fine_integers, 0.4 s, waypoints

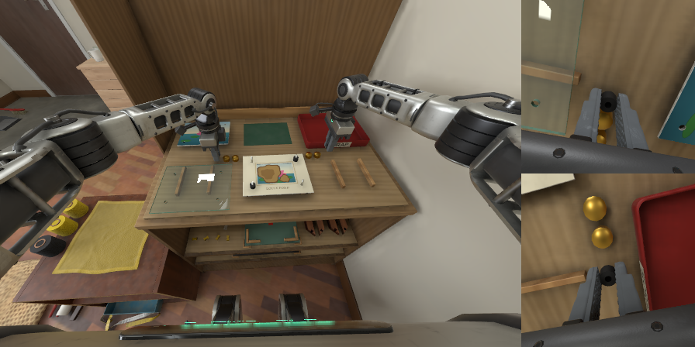R 590 -261 844, 0 0 -100, 100 4 0, 17. L 575 151 817, -1 0 -100, 100 4 -1, 17. Base. Camera 116 -1 1272, 63 -1 -78, -2 -100 0
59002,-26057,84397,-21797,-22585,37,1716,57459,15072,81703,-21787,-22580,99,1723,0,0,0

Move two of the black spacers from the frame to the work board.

58973,-26102,80540,-21836,-22609,19,1308,57455,15073,80603,-21788,-22606,70,1375,0,0,-4
